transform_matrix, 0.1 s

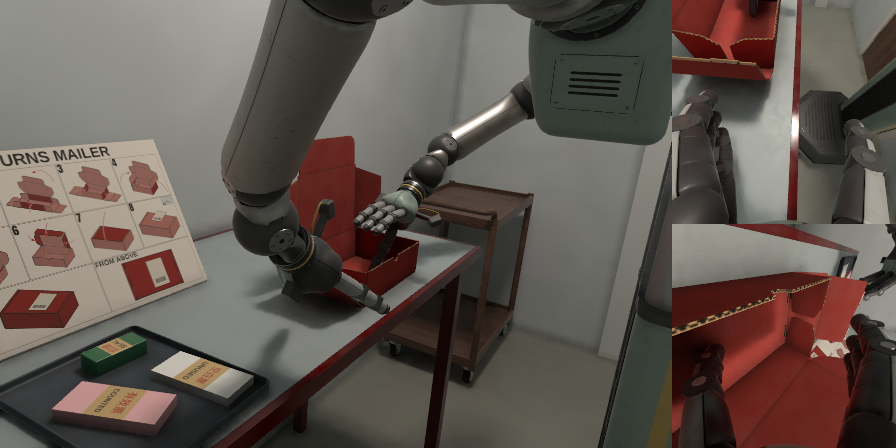R 411 -36 78, 13 81 -57, -14 59 80, 126, tips 0 -74 145, 23 74 146, 0 74 147, -23 75 147. L 336 233 90, 0 -77 -64, -100 1 -1, 126, tips 0 76 145, 23 -74 147, 0 -74 147, -23 -71 150. Base. Camera -17 865 407, 48 -83 -28, -86 -51 6
right matrix: -0.982 -0.140 0.129 0.411 0.022 0.586 0.810 -0.036 -0.189 0.798 -0.573 0.078; gripper: 0.126; thumb: 0.000 -0.074 0.145; index: 0.023 0.074 0.146; middle: 0.000 0.074 0.147; ring: -0.023 0.075 0.147
left matrix: -0.013 -1.000 -0.003 0.336 -0.642 0.010 -0.767 0.233 0.767 -0.008 -0.642 0.090; gripper: 0.126; thumb: 0.000 0.076 0.145; index: 0.023 -0.074 0.147; middle: 0.000 -0.074 0.147; ring: -0.023 -0.071 0.150
base: 0.000 0.000 0.000

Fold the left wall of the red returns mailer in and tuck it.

right matrix: -0.985 -0.129 0.118 0.408 0.025 0.561 0.828 -0.036 -0.173 0.818 -0.549 0.067; thumb: 0.000 -0.089 0.138
left matrix: -0.013 -1.000 -0.004 0.334 -0.641 0.011 -0.767 0.224 0.767 -0.007 -0.641 0.080; thumb: 0.000 0.075 0.145; ring: -0.023 -0.076 0.146
